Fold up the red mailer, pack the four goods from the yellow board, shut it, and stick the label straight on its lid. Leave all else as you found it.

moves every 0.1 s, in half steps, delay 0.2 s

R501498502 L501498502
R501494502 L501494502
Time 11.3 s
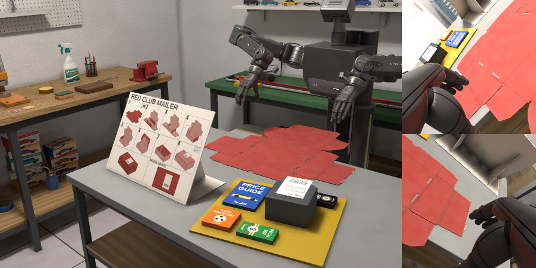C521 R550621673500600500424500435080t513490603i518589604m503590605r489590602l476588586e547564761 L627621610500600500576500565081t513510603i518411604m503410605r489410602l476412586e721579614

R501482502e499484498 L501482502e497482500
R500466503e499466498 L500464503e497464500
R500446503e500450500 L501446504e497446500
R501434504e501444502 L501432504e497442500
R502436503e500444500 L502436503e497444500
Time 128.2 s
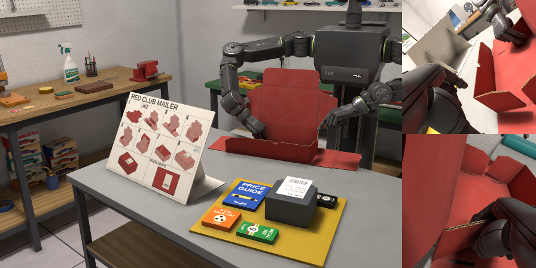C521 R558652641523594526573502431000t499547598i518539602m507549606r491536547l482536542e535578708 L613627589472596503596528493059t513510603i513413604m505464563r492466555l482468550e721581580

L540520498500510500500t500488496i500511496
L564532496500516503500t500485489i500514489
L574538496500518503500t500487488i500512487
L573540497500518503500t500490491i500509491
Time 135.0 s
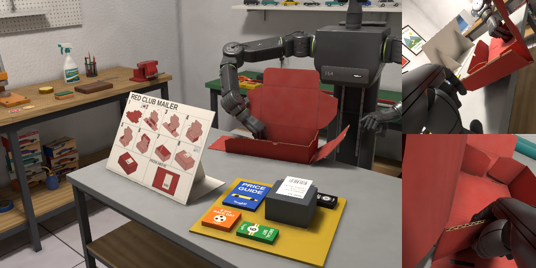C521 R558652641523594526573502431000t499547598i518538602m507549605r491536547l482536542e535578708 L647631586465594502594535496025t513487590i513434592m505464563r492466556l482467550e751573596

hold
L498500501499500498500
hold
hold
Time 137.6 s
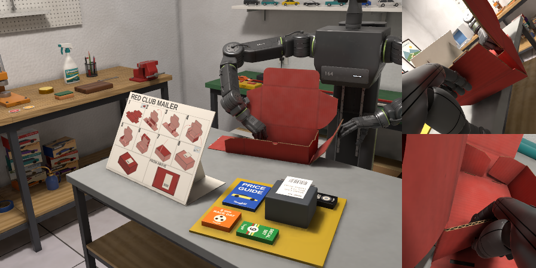C521 R558652641523594526573502431000t499547598i518538602m507549605r491536547l482536542e535578708 L631638598457590506589544488064t513497605i518421606m503420605r490419602l476418589e739579588

L429476524500524503500e437514474
L429480524500524503500
L432486527502522506500
L435492528502518506500
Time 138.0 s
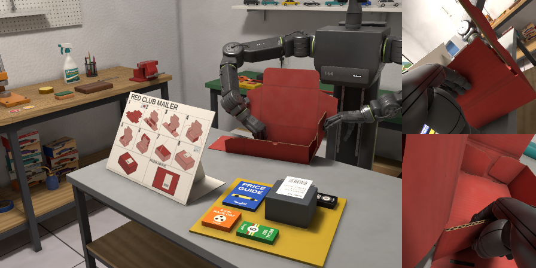C521 R558652641522594526573502431000t499547598i518538602m507549605r491536547l482536542e535578708 L619633602457589512586545477069t513501605i518420606m503419605r490419602l476418589e726575581

L439502527504514507500
L447512523504510507500
L454524520503506510500i500497499
L460532515505502512500i500496499
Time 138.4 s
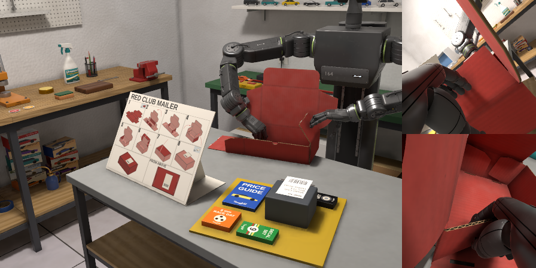C521 R558652641522594526573502431000t499547598i518538602m507549605r491536547l482536542e535578708 L609632606455588518582548468069t513502604i518422606m503419605r490419602l476418589e717583579

L465538511505500512500i500496499
L470540504503500510500i500499500
L473538499502498509500i500501500
L481532495m500499501
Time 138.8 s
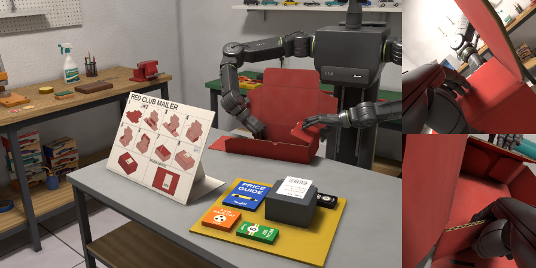C521 R558652641522594526573502431000t499547598i518538602m507549605r491536547l482536542e535578708 L603636609451584521578554468070t513502604i518418605m504421605r490419602l476418589e712594581

L486522496
L495512497500500500500
Li500501501
Lm499502500
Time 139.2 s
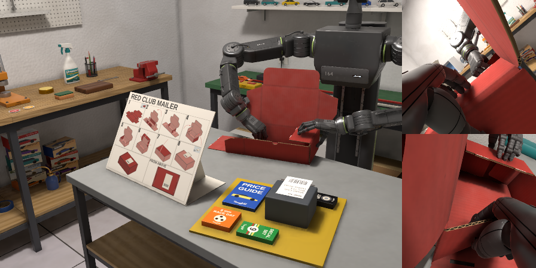C521 R558652641522594526573502431000t499547598i518538602m507549605r491536547l482536542e535578708 L599641609447582522576558469071t513502604i518419605m504418605r490419602l476418589e711603584

hold
L497504500t500497500i500501500m499500500r500503500
L496508501498500491500t500495500i499500500m500499500r500506500l500502501
L494514502494500484500t500495500
L494516502491500479500t500499500i500501500r500501500l500503501
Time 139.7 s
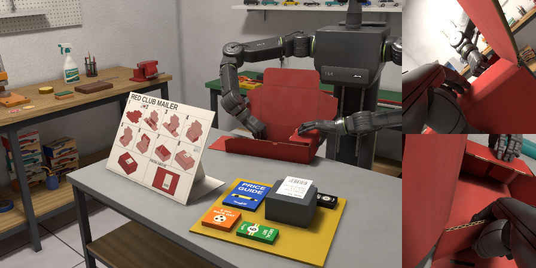C521 R558652641522594526573502431000t499547598i518538602m507549605r491536547l482536542e535578708 L599641608447582522575558469070t513500605i518419605m503418605r490421602l476418589e711604585

L497518500489500478500t500493501i500506501m500503500r500501500l501503501e459422466
L498518501489500478500t500492501i500506501r500502501e455420470
L500520500491500476500m500503500l500501501e450418474
L500520500491502476500t500495500i500504500e447422479
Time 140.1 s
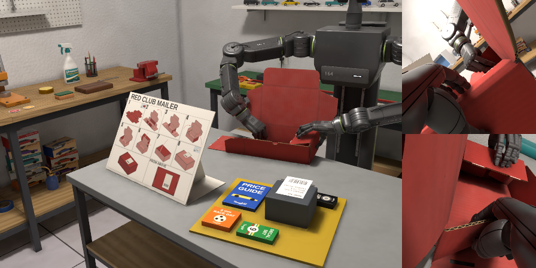C521 R558652641522594526573502431000t499547598i518538602m507549605r491536547l482536542e535578708 L599643609456588518581548466065t513497605i517420606m503418605r490423602l477422590e706595581

L500522500491502476500l500501501e443424484
L500520500491502476500i501503500m500502500r500502500l500502501e440424490
L502520499491502476500t500496500i501504500m500503500l500502501e439428495
L502520499491502476500i501505500e440434500
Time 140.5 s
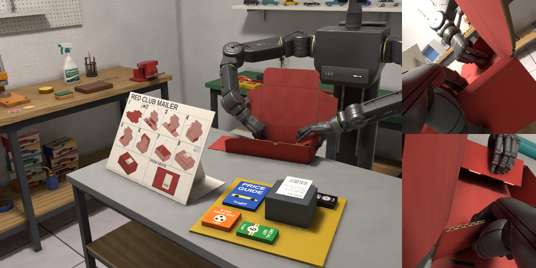C521 R558652641522594526573502431000t499547598i518538602m507549605r491536547l482536542e535578708 L599646609467593514586536464059t512492605i517422605m503420605r490424602l477423591e698582577

L503522497491504476500r500503500e440440503
L506524498490504475500i500505501e444448507
L506526498490502475500e449456508
L507530496487502469500t500498500i500505501r500502501e449468511
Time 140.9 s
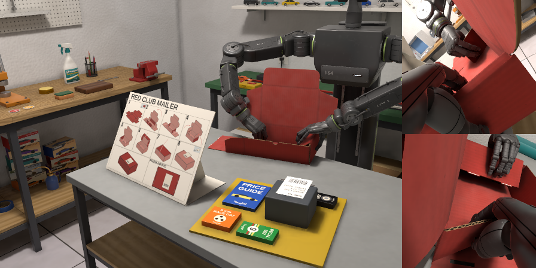C521 R558652641522594526573502431000t499547598i518538602m507549605r491536547l482536542e535577708 L599648608477597510589525461056t513490605i518422605m503421605r489423602l477425592e689571576

L507532496488500466500e452478511
L507534496488500463500r500503501e455490511
L509536495486500465500r500503501e464502509
L512536493489500468500r500503501e474512506
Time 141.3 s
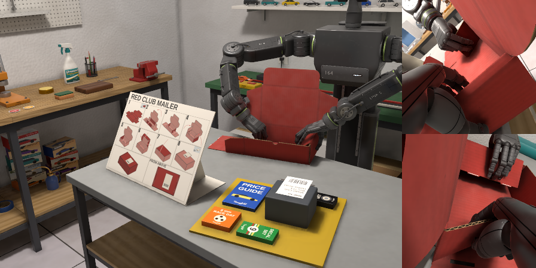C521 R558652641522594526573502431000t499547598i518538602m507549605r491536547l482536542e535578708 L600648608487599505590514459058t513488605i518419604m503418604r489421601l477425592e682564578

L515538493490500469500e480520504
L516540492e484522503
L518540490r500504501e493524501
L519542492e497524500
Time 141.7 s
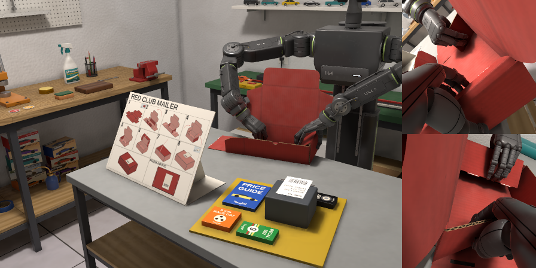C521 R558652641522594526573502431000t499547598i518538602m507549605r491536547l482536542e535578707 L600648608498600499591501458060t513488605i518416604m503416603r489418601l477425592e680563578

L519542492r500504501e497524500
Le493522501
L516540492
hold
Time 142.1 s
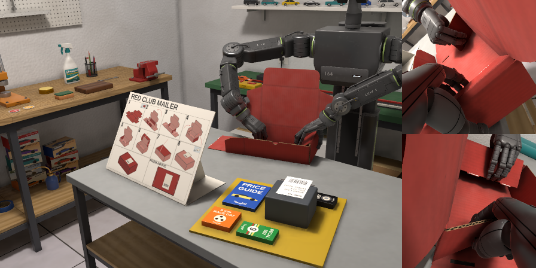C521 R558652641522594526573502431000t499547598i518538602m507549605r491536547l482536542e535578708 L601648608499600499591501458061t513488605i518414603m503414603r489416600l477425592e682566578

hold
hold
hold
hold
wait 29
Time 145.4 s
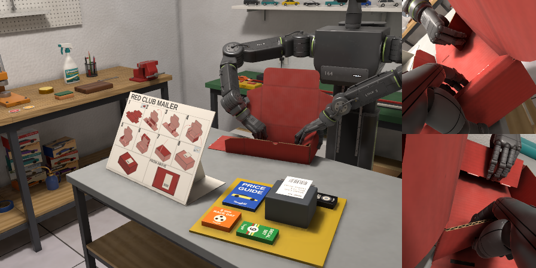C521 R558652641522594526573502431000t499547598i518538602m507549605r491536547l482536542e535578708 L601648608499600499591500458062t513488605i517413603m503413603r489416600l477424591e682567577

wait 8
L516528492l500501500
L515514493499498486500t500504500i500511502m500509502r500505502l500498499
L502502499504498502500t500511500i500508502m500507502r500504502l500496498
R500516503 L490492503512498521500t500513499i500506502m500507502r500504502l500495498
R500512503 L487486506519496536500t500510499i500507502
R501506504 L491478505522496546500i500506502m500506502r500503501
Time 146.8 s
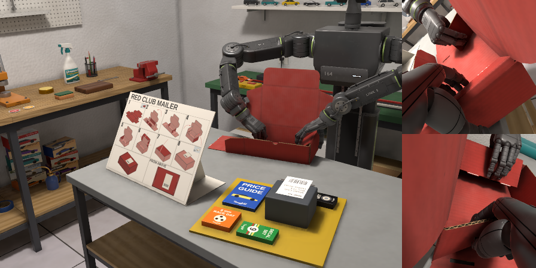C521 R557652641523594526572502431000t499547598i519539602m507549606r491536547l482536542e535578708 L601647608498600500591502458068t513494605i517414604m503414604r489416601l477422590e683567577

R501500504 L497476503523494551500i500503501m500504501r500501500
R501496504 L503480500523494553500i500501500
R501494502 L507484496523494553500
R503494503 L513488494521496550500i500499500r500499500
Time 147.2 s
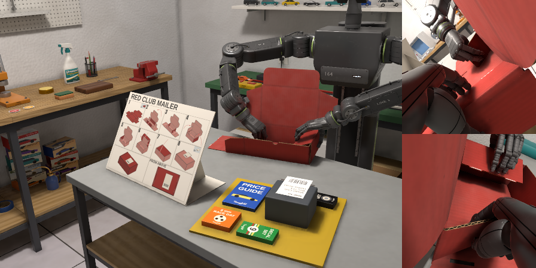C521 R557652641523594527573502431000t499547598i519539602m507549606r491536547l482536542e535578708 L598643609472595513587531462068t512501604i517421606m503421606r489420603l477419589e693575576

L515494493512496537500
L512498495507498521500t501498501
Lm500500499
hold
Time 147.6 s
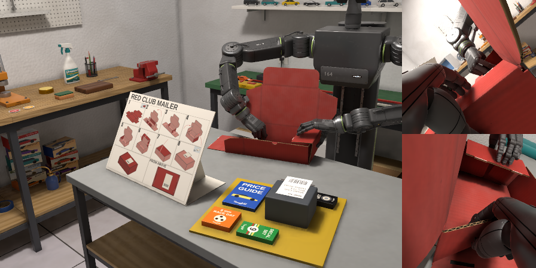C521 R557651641522594527573502431000t499547598i518539602m507549606r491536547l482536542e534577709 L599641608449583522577556469071t512503604i517420606m503421606r489419602l477419589e709599583

Lt501497501
Lm501500500
hold
Lt501497500m500499500
hold
Lt501497500
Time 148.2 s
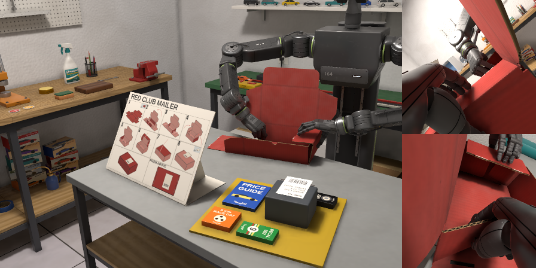C521 R557651641522594527573502431000t499547598i518539602m507549606r491536547l482536542e534577709 L599641608447582522576557469071t513503605i517419606m504420605r489419602l477419589e711603584

hold
Lt501497501
R505500503
Lt501496501
R505498503
Li500501499
hold
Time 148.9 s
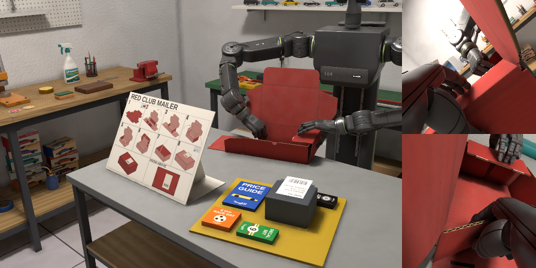C521 R558651641522594527573502431000t499547598i518538602m507549606r491536547l482536542e534577709 L599641608447582522576557469071t513502605i518419606m503419605r489419602l477419589e711603584

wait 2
R501506502 L497500503
R501512502 L494500502500502500500t500497500i500500501
R501512502 L490500503
L491500505
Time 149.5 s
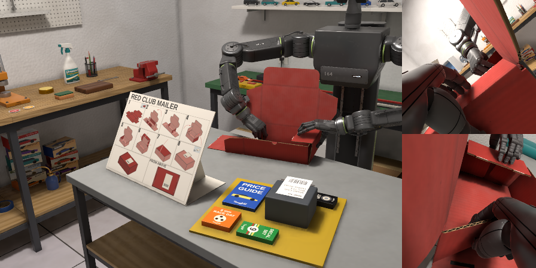C521 R558651641522594527573502431000t499547598i518538602m507549606r491536547l482536542e534577710 L599641608447582522576557469070t513502605i518420604m503419605r489419602l477419589e711603584

L491502508498500494500
L491502508494500487500
L489506506491500479500
L489508506490500475500t502496501e441406463
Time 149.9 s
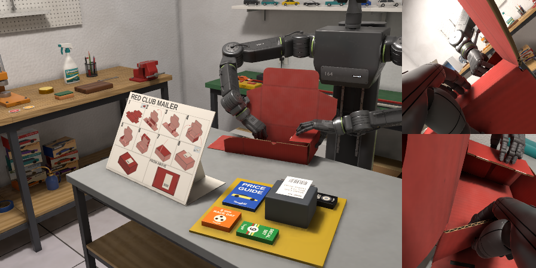C521 R558652641522594527573502431000t499547598i518538602m507549606r491536547l482536542e534578709 L597641609448583522576556468071t512503604i518419605m503419605r489419602l477419589e709603584

L491508508490500475500t502495501e435400468
L494508505491500476500e438404475
L497508503492500484500
Lt502494501
